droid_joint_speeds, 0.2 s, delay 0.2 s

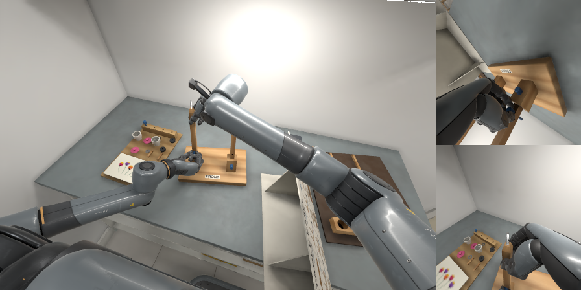R joints 64 8 -58 79 46 -60 78, 567 255 258, -26 54 -80, 96 22 -16, 11, tips 17 34 123, 25 61 126, 6 62 124, -13 54 121. L joints -10 63 -35 112 -35 -7 -24, 520 250 117, 97 14 -20, -3 88 47, 3, tips 17 -40 122, 25 -62 124, 6 -57 124, -14 -43 56. Torso joints 692. Base. Head 17 49. Camera 120 22 684, 63 20 -75, 30 -95 0

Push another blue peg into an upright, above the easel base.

[-0.01, 0.01, 0.00, 0.04, -0.02, -0.01, 0.02, 1.00, 0.000, 0.000, 0.000, 0.000, 0.000, 0.000, 0.000, 0.000, 0.000, 0.000, 0.000, 0.000, -0.11, 0.01, 0.06, 0.09, -0.04, -0.03, -0.01, 0.95, -0.007, 0.068, 0.026, 0.003, -0.042, 0.011, 0.000, -0.041, 0.016, 0.000, 0.000, 0.000, 0.000, 0.001, 0.000, 0.00, 0.00, 0.00]
